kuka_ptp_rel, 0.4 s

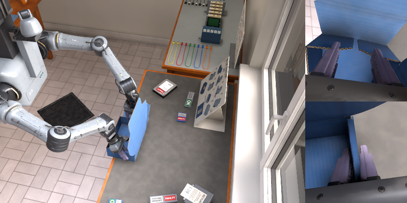R joints 82 23 -111 85 -60 -37 -29, 601 -163 795, 50 -18 -84, -6 -98 18, 18. L joints 91 8 -117 61 -67 13 52, 589 91 834, 0 0 -100, 100 -7 0, 57. Torso joints 383. Base. Camera 910 -1065 2310, -11 66 -74, 99 17 0

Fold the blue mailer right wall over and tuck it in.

R: PTP_REL {A1 -0.76, A2 -0.32, A3 -0.43, A4 -0.82, A5 1.29, A6 -0.16, A7 -0.84}
R: GRIP(16.0)
L: PTP_REL {A1 0.03, A2 0.10, A3 -0.02, A4 0.09, A5 -0.01, A6 -0.02, A7 -0.03}
L: GRIP(58.0)
